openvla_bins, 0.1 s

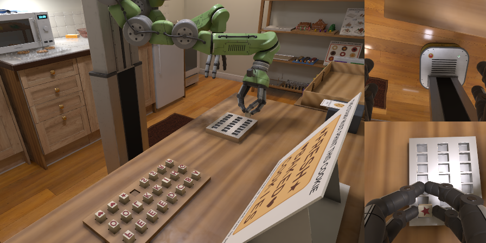R 246 -45 973, -28 96 7, -80 -27 54, 0, tips 18 -7 146, 18 6 146, -18 16 147, -18 -16 147. L 165 -245 1254, 2 89 46, -46 41 -78, 126, tips 18 74 147, 18 -74 147, -18 -74 147, -18 74 147. Base. Camera 486, -2 -89 -46

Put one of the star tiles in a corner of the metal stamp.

129 128 129 128 128 128 0 128 128 128 128 128 128 128 128 128 128 128 128 128 128 128 128 128 128 255 128 128 128 128 128 128 128 128 128 128 128 128 128 128 128
